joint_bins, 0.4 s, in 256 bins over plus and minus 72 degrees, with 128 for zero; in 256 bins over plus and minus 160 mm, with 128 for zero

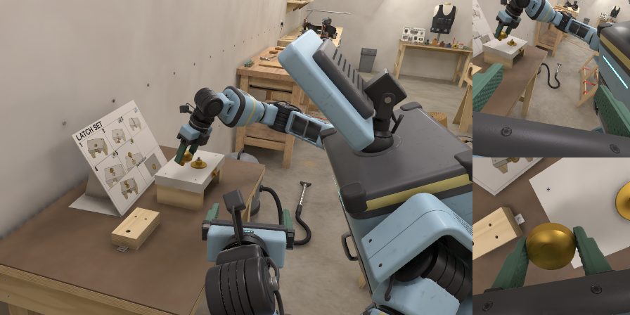R joints 109 57 -70 99 74 -92 -113, 578 -357 193, 35 -5 -94, -45 -88 -12, 52. L joints 59 37 13 124 -53 86 -20, 358 211 365, -3 -99 -12, -100 3 3, 110. Torso joints 422. Camera 371 772 724, 3 -91 -41, -99 -7 7

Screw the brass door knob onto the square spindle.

137 131 127 99 145 108 107 101 128 128 128 128 128 128 128 255 128
